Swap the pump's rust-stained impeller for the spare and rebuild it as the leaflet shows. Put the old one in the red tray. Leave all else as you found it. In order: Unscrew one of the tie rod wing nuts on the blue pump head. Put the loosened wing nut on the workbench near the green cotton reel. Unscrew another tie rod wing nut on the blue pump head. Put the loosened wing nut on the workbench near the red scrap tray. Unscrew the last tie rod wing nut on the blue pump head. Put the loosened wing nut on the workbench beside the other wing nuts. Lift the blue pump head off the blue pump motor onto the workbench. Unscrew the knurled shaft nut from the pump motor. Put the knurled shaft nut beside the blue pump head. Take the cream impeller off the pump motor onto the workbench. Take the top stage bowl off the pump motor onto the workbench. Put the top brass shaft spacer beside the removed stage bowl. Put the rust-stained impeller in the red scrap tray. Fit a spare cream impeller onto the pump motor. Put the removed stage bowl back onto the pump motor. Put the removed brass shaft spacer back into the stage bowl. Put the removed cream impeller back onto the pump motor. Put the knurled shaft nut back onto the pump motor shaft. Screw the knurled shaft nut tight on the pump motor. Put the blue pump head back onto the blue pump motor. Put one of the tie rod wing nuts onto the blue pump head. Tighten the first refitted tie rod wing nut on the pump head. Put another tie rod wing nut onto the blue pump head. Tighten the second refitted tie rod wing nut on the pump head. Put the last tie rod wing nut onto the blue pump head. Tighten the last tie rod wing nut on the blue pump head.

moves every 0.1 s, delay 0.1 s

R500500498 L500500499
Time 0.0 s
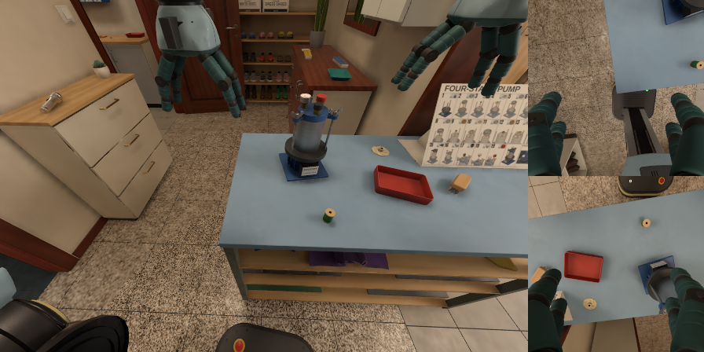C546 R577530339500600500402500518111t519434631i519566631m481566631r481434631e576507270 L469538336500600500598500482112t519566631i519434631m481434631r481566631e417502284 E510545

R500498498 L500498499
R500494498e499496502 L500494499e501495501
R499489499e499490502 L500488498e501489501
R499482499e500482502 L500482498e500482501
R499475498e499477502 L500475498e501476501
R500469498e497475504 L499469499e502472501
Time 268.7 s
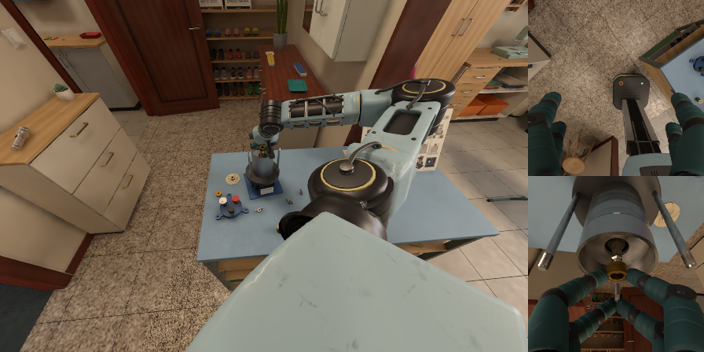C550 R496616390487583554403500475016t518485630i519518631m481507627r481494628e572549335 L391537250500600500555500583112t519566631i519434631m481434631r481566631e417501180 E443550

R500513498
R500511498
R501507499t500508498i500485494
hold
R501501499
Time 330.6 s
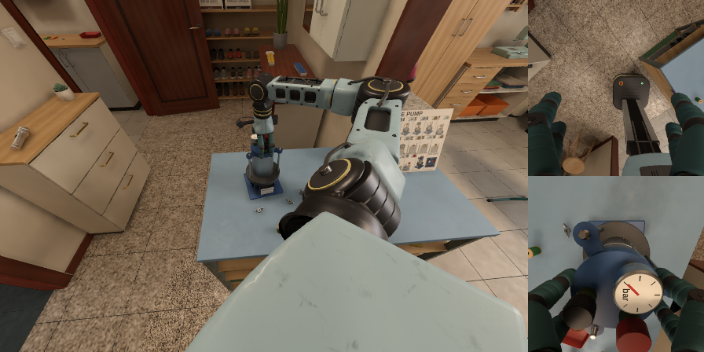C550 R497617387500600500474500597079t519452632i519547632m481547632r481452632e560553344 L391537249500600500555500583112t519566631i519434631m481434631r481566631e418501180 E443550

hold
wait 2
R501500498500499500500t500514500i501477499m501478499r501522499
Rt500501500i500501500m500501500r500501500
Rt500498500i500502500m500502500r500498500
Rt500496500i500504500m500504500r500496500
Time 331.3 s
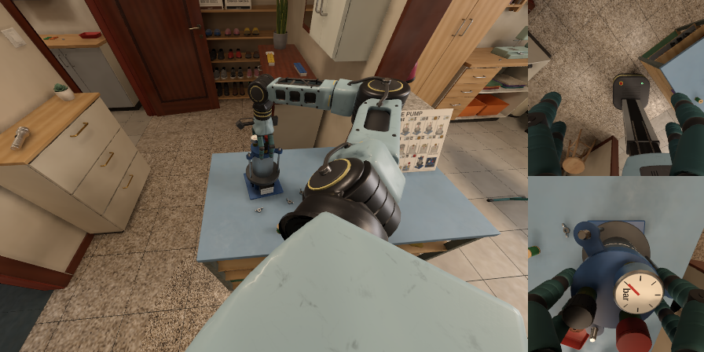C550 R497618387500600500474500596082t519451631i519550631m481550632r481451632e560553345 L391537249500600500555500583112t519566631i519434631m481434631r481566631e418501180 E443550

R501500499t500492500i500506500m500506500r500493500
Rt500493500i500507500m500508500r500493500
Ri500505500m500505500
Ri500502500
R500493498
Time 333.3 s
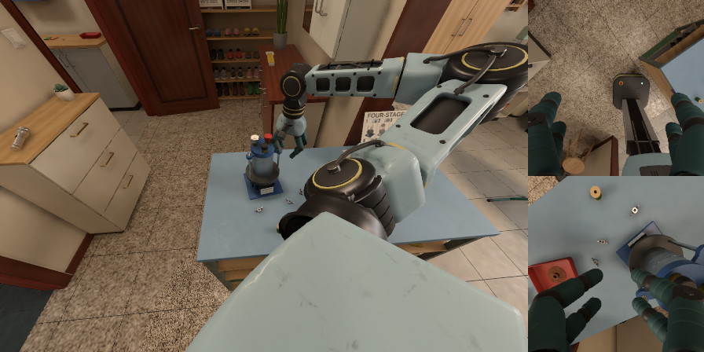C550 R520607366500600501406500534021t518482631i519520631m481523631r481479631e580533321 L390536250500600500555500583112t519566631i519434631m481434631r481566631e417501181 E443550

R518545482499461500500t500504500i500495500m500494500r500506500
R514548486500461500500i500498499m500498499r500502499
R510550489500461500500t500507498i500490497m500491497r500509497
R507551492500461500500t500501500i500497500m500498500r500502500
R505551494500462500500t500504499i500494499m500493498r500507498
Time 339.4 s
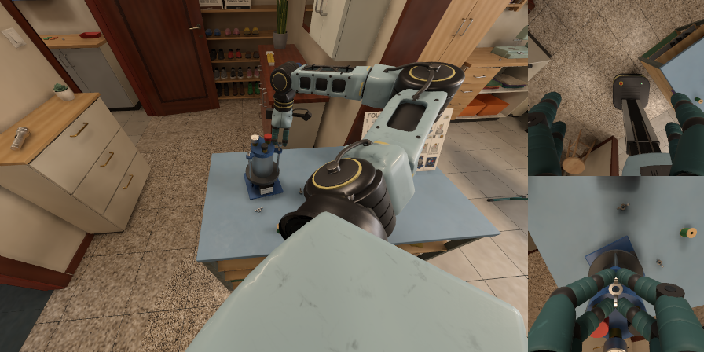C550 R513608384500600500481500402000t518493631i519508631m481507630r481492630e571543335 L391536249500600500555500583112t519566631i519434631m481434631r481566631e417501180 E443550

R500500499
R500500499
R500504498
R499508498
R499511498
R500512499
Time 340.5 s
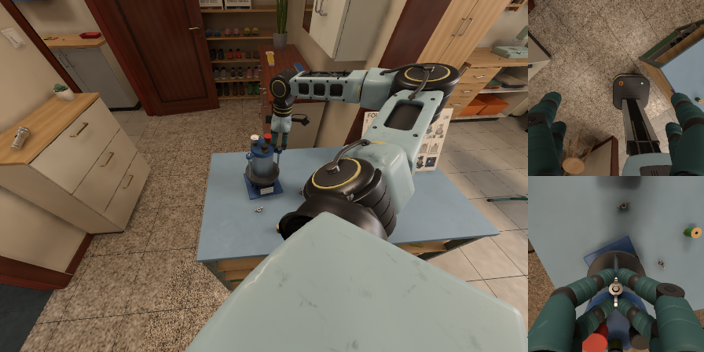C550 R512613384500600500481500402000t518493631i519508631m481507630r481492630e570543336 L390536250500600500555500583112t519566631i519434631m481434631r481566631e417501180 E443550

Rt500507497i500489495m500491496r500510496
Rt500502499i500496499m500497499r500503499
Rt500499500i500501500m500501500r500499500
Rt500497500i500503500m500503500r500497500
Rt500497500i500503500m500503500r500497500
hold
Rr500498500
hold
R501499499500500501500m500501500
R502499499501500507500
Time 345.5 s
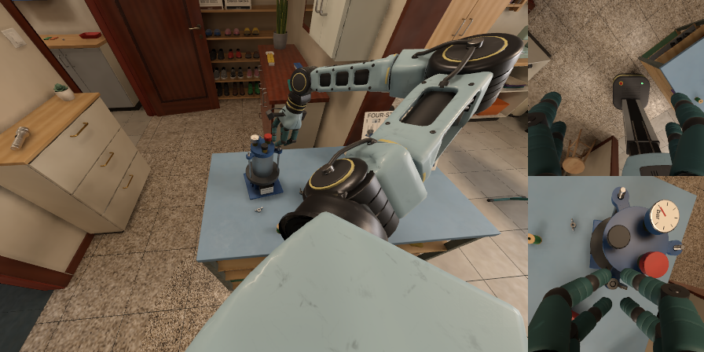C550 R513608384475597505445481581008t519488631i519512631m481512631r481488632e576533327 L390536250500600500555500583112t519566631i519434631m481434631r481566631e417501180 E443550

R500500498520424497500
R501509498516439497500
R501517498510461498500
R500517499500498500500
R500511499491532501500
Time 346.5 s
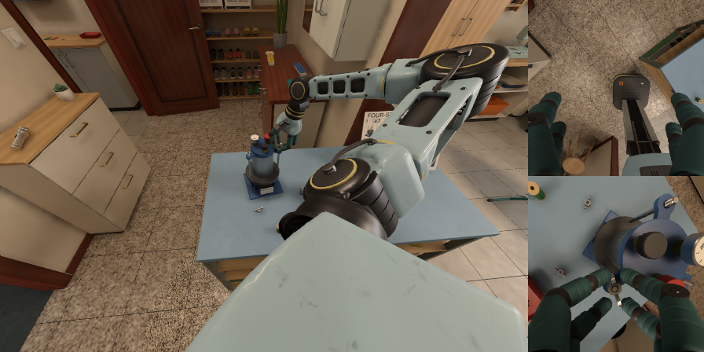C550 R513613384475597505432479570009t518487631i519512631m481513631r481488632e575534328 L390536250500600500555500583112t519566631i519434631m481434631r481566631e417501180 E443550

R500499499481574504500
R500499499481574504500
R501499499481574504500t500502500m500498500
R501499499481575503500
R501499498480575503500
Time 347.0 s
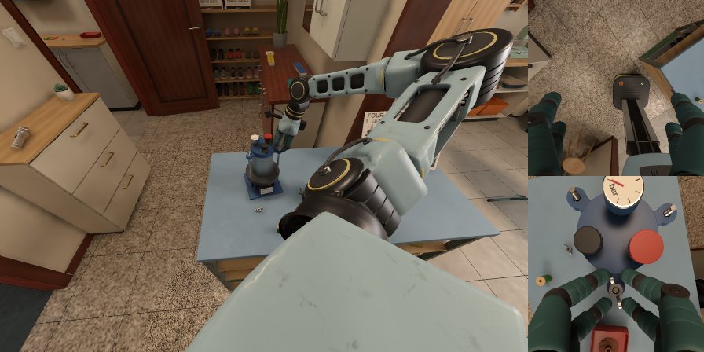C550 R512613384474597505523501597010t518486632i519512631m481514631r481488632e573530328 L390536250500600500555500583112t519566631i519434631m481434631r481566631e417501180 E443550

R500499498480575504500t500503499
R500499498481574504500m500497499e489485502
R500499498481574504500
R501499498482570503500t500502499
R500499498487552502500m500496499
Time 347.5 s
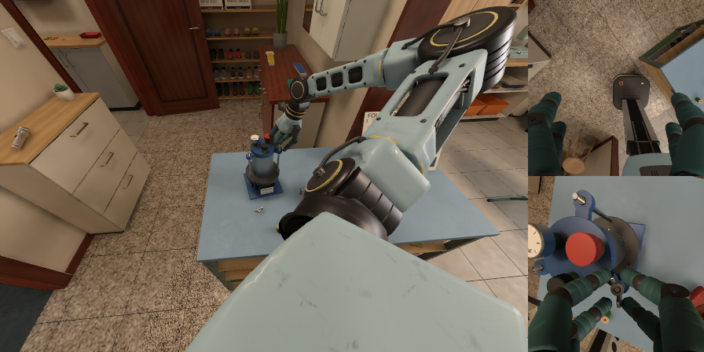C550 R513613384474597505593523529008t519488631i519512631m481514632r481488632e570525328 L391536250500600500555500583112t519566631i519434631m481434631r481566631e417501180 E443550

R501499498492531501500
R500499499m500496498
hold
Rt500501499
hold
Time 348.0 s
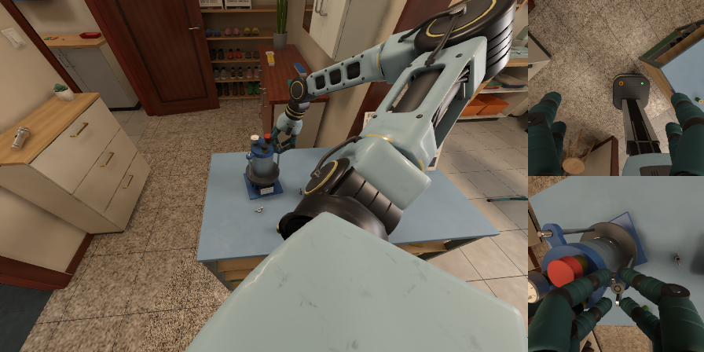C550 R513613384475597505595526482007t519488631i519512631m481512631r481488632e568522329 L391536250500600500555500583112t519566631i519434631m481434631r481566631e417501180 E443550

Rt500500499
Rt500499500
R500493498501496500500
R501483498503491500500
R500480498507475499500t500500501m500498500
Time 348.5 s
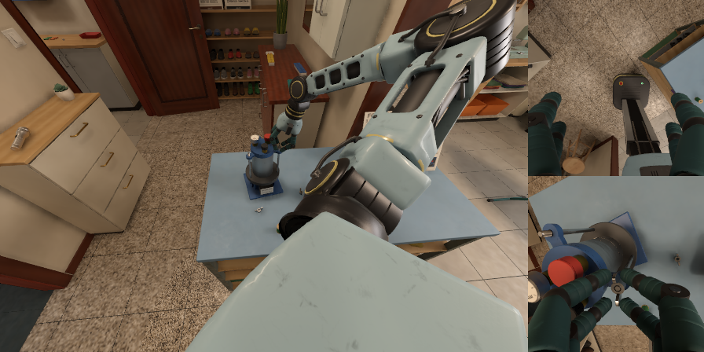C550 R513612384475597505596526485008t519488630i519512631m481511630r481488632e568522328 L390536250500600500555500583112t519566631i519434631m481434631r481566631e417501180 E443550

R501484498512454498500m500499500
R501491498516436497500m500501501
R501497499519426497500m500502501
R500499499520423496500
R500500499521421496500
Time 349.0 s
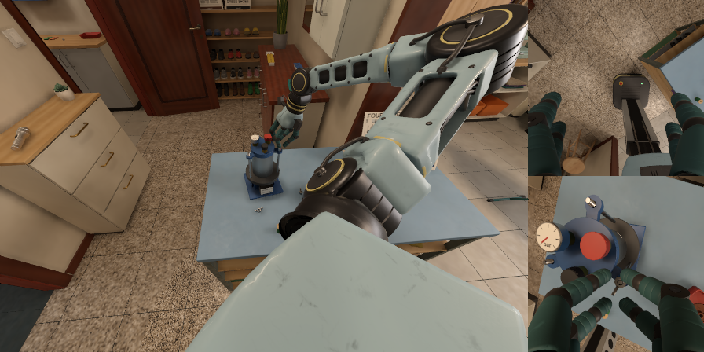C550 R513608384474597505583519552008t519488631i519512631m481511631r481488632e572525327 L390536250500600500555500583112t519566631i519434631m481434631r481566631e417501180 E443550

R500499499521421496500m500501500
R500499498521420496500
R500499498521420497500
R500499498521420497500
R500499499521421497500
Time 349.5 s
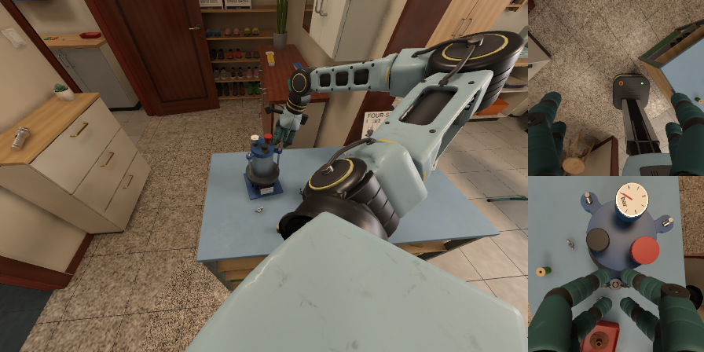C550 R513608384475597505493493599008t519488631i519512631m481512631r481488632e575531327 L390537250500600500555500583112t519566631i519434631m481434631r481566631e417501180 E443550

R500499499521421496500
R500499499521421496500
R500499498521421496500
R500506498518432496500
R500515498513449497500
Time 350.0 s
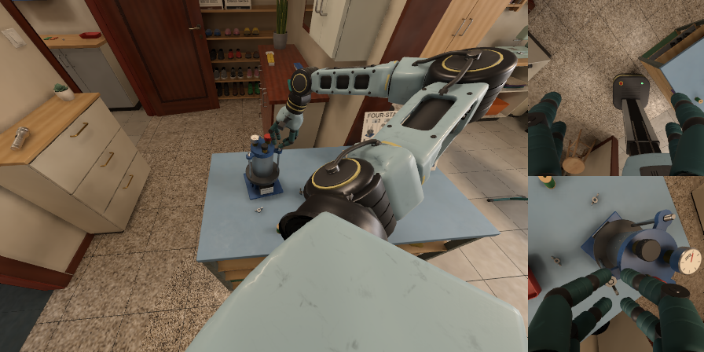C550 R513608384474597505408474528008t519488631i519512631m481512631r481488632e577536327 L390537250500600500555500583112t519566631i519434631m481434631r481566631e417501180 E443550

R500518498504483499500
R501514499495520501500
R501507499488549502500
R501502498483565503500
R500500498482571503500
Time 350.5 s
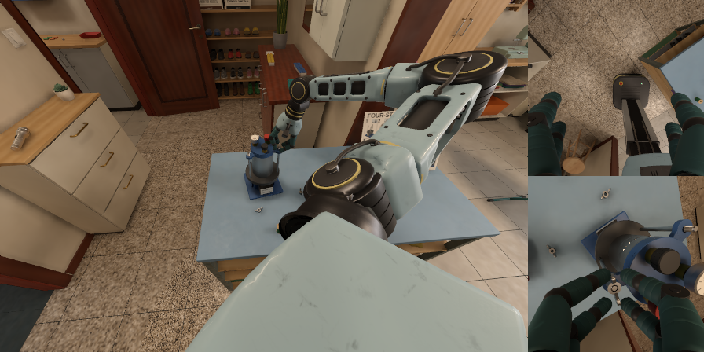C550 R513613384475597505415476547009t519487631i519512631m481513631r481488632e576536328 L390536250500600500555500583112t519566631i519434631m481434631r481566631e417501180 E443550

R500499498481573504500
R500499499481574504500
R500499499481575504500
R501499499481575503500t500501499
R500499499481575504500m500498500
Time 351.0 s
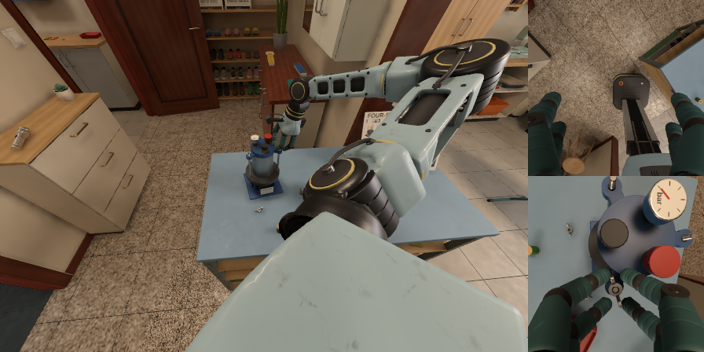C550 R513613384475597505486491599009t519486632i519512631m481514631r481488632e575534328 L390537250500600500555500583112t519566631i519434631m481434631r481566631e417501180 E443550

R501499498481574504500t500502499m500498499
R500499498481574504500m500497499
R501499498480574504500
R500499498480574504500t500502499
R500499498481574503500t500502499
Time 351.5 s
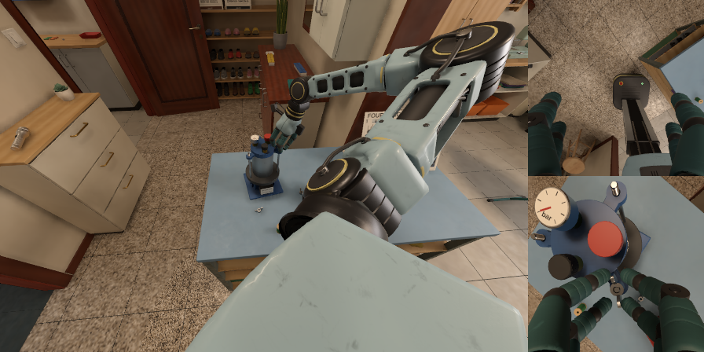C550 R513613384474597505575517564009t519487631i519512631m481514631r481488632e573529328 L390537250500600500555500583112t519566631i519434631m481434631r481566631e417501180 E443550

R500499498481574503500m500496499
R500493498485557502500
R501483498492530501500
R500480499502494500500m500496498
R500484499510461499500t500500501
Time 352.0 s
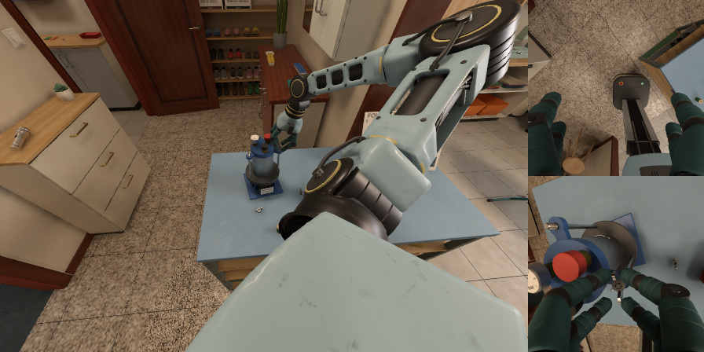C550 R513610384475597505597525494007t519488630i519512631m481512631r481488632e570524327 L390536249500600500555500583112t519566631i519434631m481434631r481566631e417501180 E443550

R500492499516439498500t500499501m500499500
R500497499519427497500m500502501
R501499499521423496500
R500499499521421496500
R500499498521421496500
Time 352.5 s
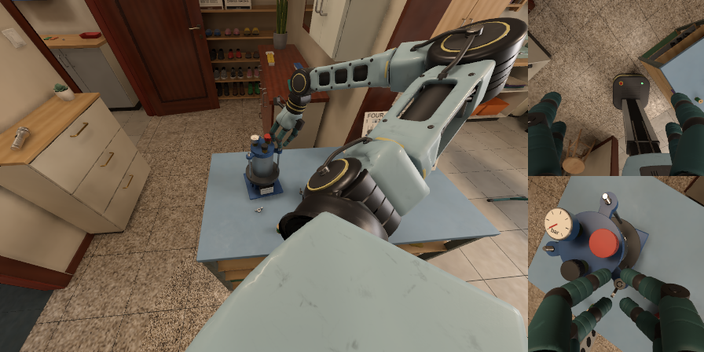C550 R513608384475597505563513577008t519488631i519512631m481512631r481488632e574529327 L390536250500600500555500583112t519566631i519434631m481434631r481566631e417501180 E443550

R500499498521420496500
R500499498521420496500
R500499499521420496500
R501499499521421496500
R501499499521421496500
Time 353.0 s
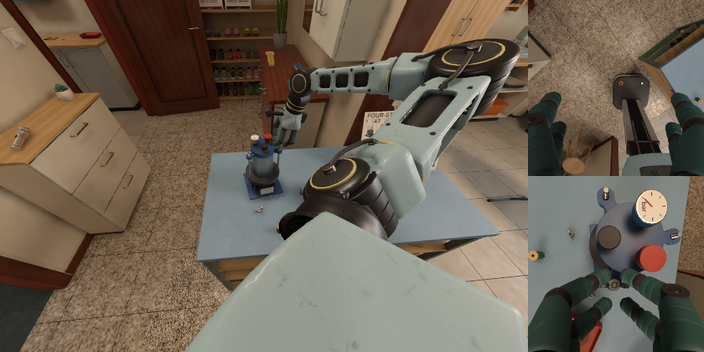C550 R513608384475597505462485591008t519488631i519512631m481512631r481488632e576534327 L390536250500600500555500583112t519566631i519434631m481434631r481566631e417501180 E443550

R501499498520421496500
R500499498520420496500
R500506498518431497500
R500516498513449498500
R500518499505483499500
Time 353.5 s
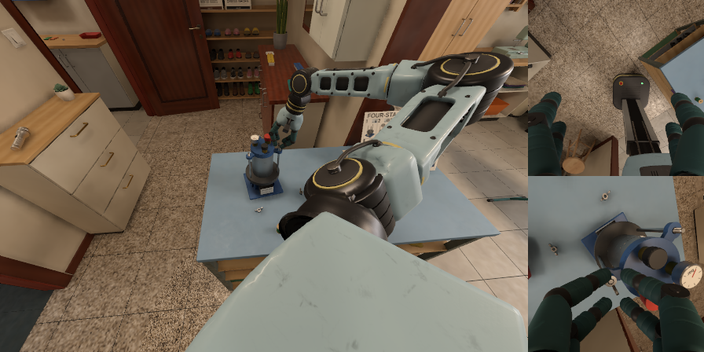C550 R513610384475597505404474514008t519488631i519512631m481512631r481488632e577538327 L390536250500600500555500583112t519566631i519434631m481434631r481566631e417501180 E443550

R500513499495520501500
R500507499487549502500
R500503498483565503500
R500501498481572503500
R500499498481574503500
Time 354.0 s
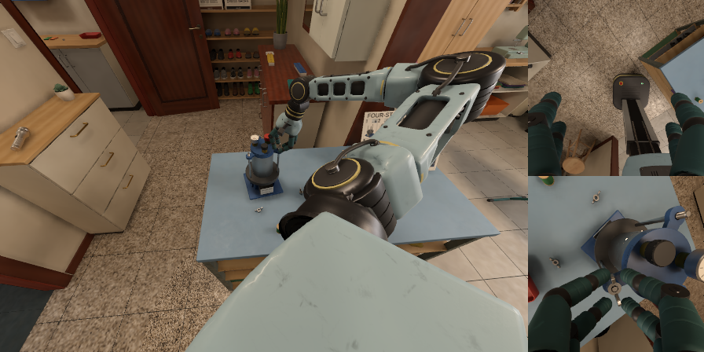C550 R513613384475597504420476555009t519487631i519512631m481513631r481488632e576537328 L390537250500600500555500583112t519566631i519434631m481434631r481566631e417501180 E443550

R500499499481574503500
R500499499481574504500
R501499499481574504500t500502499m500498499
R501499498481575504500
R501499498481575503500
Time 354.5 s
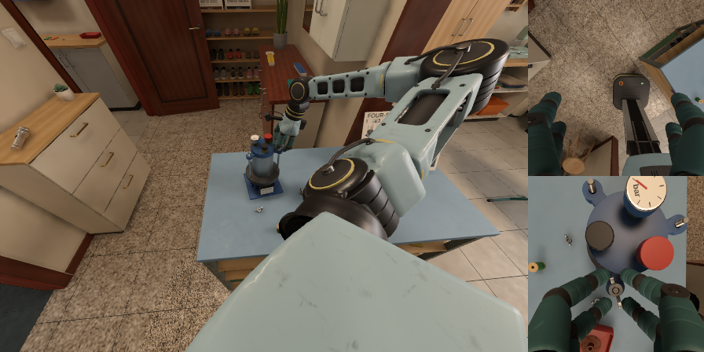C550 R513614384475597504506497600009t519487631i519512631m481514631r481488632e575534328 L390537250500600500555500583112t519566631i519434631m481434631r481566631e417501180 E443550

R500499498481574503500t500502499
R500499498481574503500m500497499
R500499499481574504500
R500499498481575504500
R500499498481575504500
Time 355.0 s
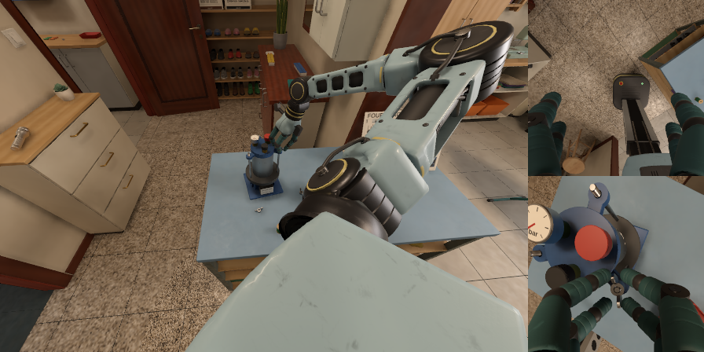C550 R512614384475597505590522537008t519488631i519512631m481514631r481488632e572528328 L390536249500600500555500583112t519566631i519434631m481434631r481566631e417501180 E443550

R500499498484561503500m500496499
R500499499490539502500
hold
Rt499501500m500496499
hold
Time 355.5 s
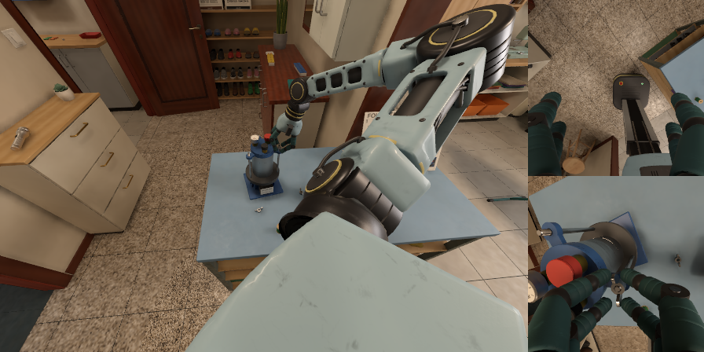C550 R512614384474597505595526483008t519488631i519512631m481513631r481488632e570525329 L390536250500600500555500583112t519566631i519434631m481434631r481566631e417501180 E443550

hold
R500497498500499500500m500496499
R501488498501494500500
R501480498504486499500t501501501
R501480498509467498500
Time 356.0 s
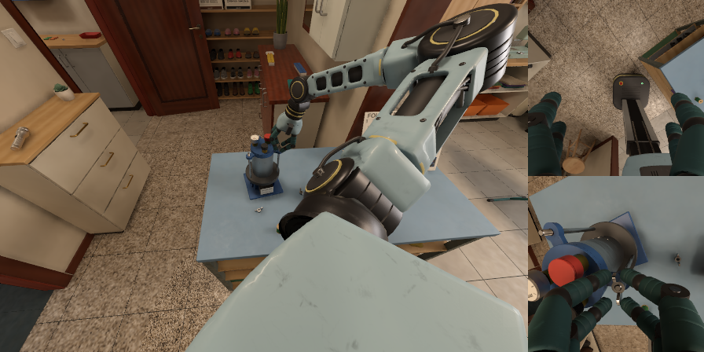C550 R512612384474597505595526485008t518488631i519512631m481512631r481488632e570525328 L390536250500600500555500583112t519566631i519434631m481434631r481566631e417501180 E443550

R501487498514447497500t501499500
R501494498518432497500m500501500
R500498499520424497500m500502501
R500499499520422497500m500503501
R500500499521421496500m500502500
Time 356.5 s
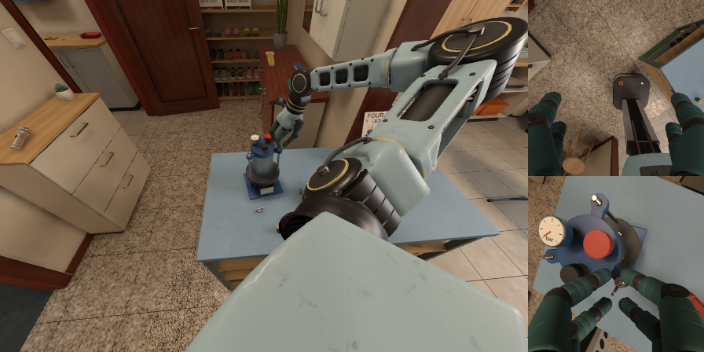C550 R513608384474597505572516568008t519488631i519512631m481511631r481488632e574529327 L390536250500600500555500583112t519566631i519434631m481434631r481566631e417501180 E443550

R500499499521421496500
R500499498521420496500
R500499498521420496500
R501499498521420496500
R501499499521420496500
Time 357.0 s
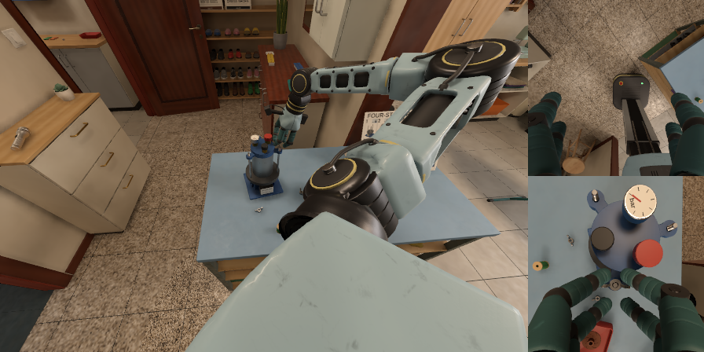C550 R513608384475597505474488596008t519487631i519512631m481513631r481488632e576534327 L390537250500600500555500583112t519566631i519434631m481434631r481566631e417501180 E443550

R500499499521420496500
R500499499521421496500
R500501498520424497500
R500509498516439497500
R500518498510461498500
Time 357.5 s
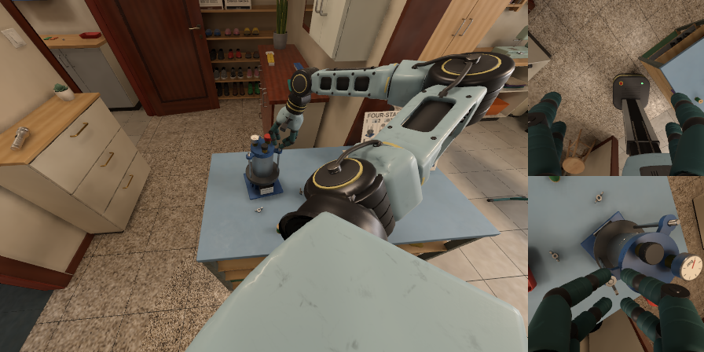C550 R513608384474597505408474530008t519487631i519512631m481513631r481488632e577537326 L390537250500600500555500583112t519566631i519434631m481434631r481566631e417501180 E443550

R500517499500498500500
R500511499492532501500
R501504499485557502500
R500501498482568503500
R500500498481573504500
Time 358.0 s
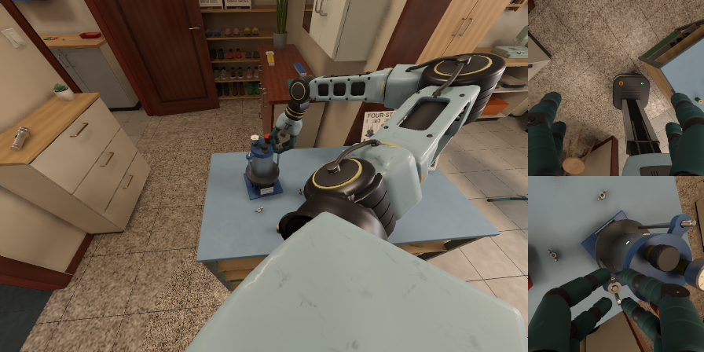C550 R513613384475597505419476554009t519487631i519512631m481513631r481488632e576537328 L390537250500600500555500583112t519566631i519434631m481434631r481566631e417501180 E443550

R500500498481574504500m500499500
R500499498481574503500t499501500
R500499498481574503500t499502500m500498500
R501499499481574503500
R501499499481575504500
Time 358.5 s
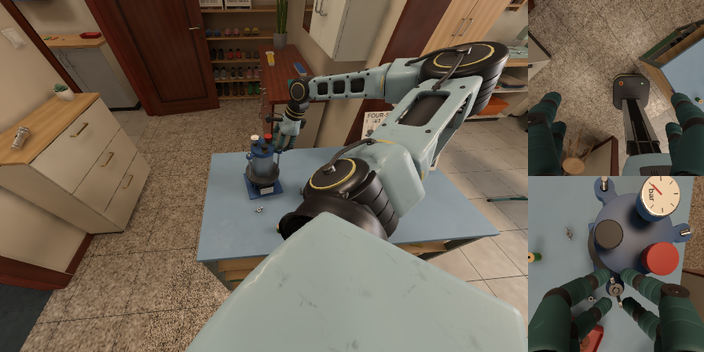C550 R513614384475597505494494600009t518486632i519512631m481514632r481488632e575534328 L390537250500600500555500583112t519566631i519434631m481434631r481566631e417501180 E443550

R501499499481575504500t500502499m500496499
R501499498481575504500
R500499498481574504500e495492501
R500499498481574503500
R500499498480574503500
